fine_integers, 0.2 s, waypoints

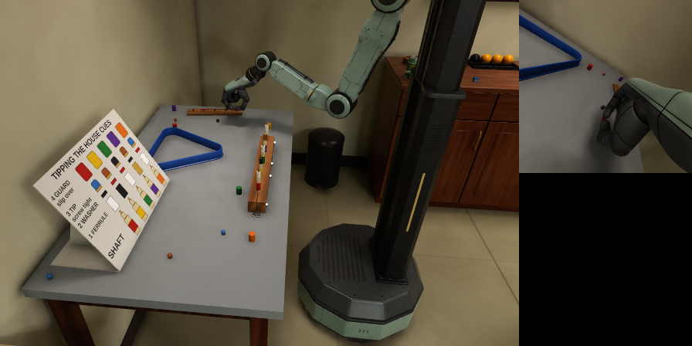R 618 -185 77, 4 -2 -100, 97 -23 5, 0, tips 22 42 129, 25 66 132, 8 54 78, -13 50 70. Base. Camera 345 1323 767, 9 -83 -55, -99 -11 1
61824,-18452,7712,24324,19187,338,0,2217,4162,12903,2491,6642,13165,798,5382,7786,-1341,5032,6962,0,0,0

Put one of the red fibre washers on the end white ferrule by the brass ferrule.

59028,-14628,8577,22934,21124,376,0,2284,4733,12645,2569,6121,12863,799,5385,7777,-1339,5035,6954,-1,-1,1
